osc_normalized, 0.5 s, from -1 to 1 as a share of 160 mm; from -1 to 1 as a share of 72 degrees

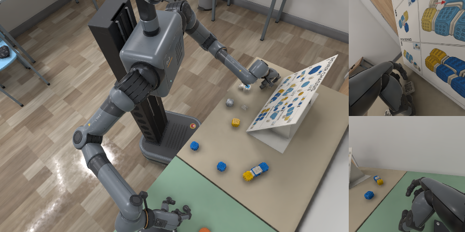R 300 -522 111, 17 64 -75, 97 -26 0, 22, tips 17 20 107, 26 73 110, 6 44 75, -13 40 66. L 564 240 10, 2 1 -100, -61 -79 -2, 24, tips 17 -18 108, 26 -74 109, 6 -44 75, -13 -40 67. Base. Camera 404 -598 1003, -25 44 -86, 94 32 -11

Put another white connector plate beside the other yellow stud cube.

[0.000, 0.000, 0.000, 0.000, 0.000, 0.000, 0.55, 0.000, 0.000, 0.000, 0.000, 0.000, 0.000, 0.000, 0.000, 0.000, 0.000, 0.000, 0.000, -0.001, 0.007, -0.029, 0.000, 0.000, 0.007, 0.50, 0.000, 0.000, 0.000, 0.000, 0.000, 0.000, 0.000, 0.000, 0.000, 0.000, 0.000, 0.000, 0.000, 0.000, 0.000]
